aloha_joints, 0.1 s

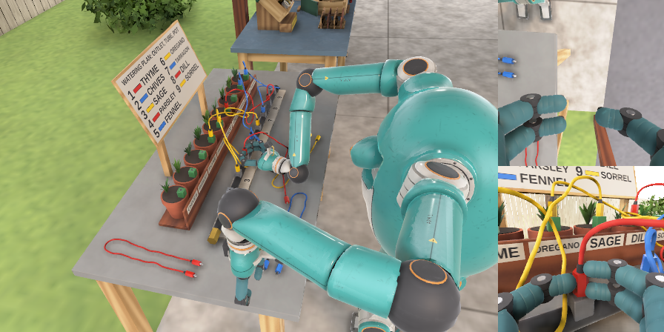R joints 88 33 -121 98 2 -109 -131, 568 -210 66, 91 -41 -1, -41 -91 6, 7, tips 0 -13 129, 12 10 132, -12 11 132. L joints 113 105 -98 114 -73 86 119, 368 420 221, 0 0 -100, 0 100 0, 26, tips 0 22 130, 12 -21 131, -12 -21 130. Torso joints 472. Base. Camera 198 842 933, 25 -72 -65, -96 -25 -8
[1.979, 1.837, -1.718, 1.983, -1.272, 1.497, 2.075, 0.21, 0.000, 0.022, 0.130, 0.012, -0.021, 0.131, -0.012, -0.021, 0.130, 1.539, 0.583, -2.115, 1.718, 0.040, -1.895, -2.288, 0.05, 0.000, -0.013, 0.129, 0.012, 0.010, 0.132, -0.012, 0.011, 0.132, 0.472, 0.000, 0.000, 0.000]

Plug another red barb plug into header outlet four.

[1.989, 1.842, -1.710, 1.985, -1.270, 1.505, 2.077, 0.21, 0.000, 0.022, 0.130, 0.012, -0.021, 0.131, -0.012, -0.022, 0.131, 1.549, 0.593, -2.116, 1.742, 0.048, -1.893, -2.291, 0.00, 0.000, 0.004, 0.118, 0.012, -0.006, 0.121, -0.012, -0.008, 0.121, 0.470, 0.000, 0.000, 0.000]
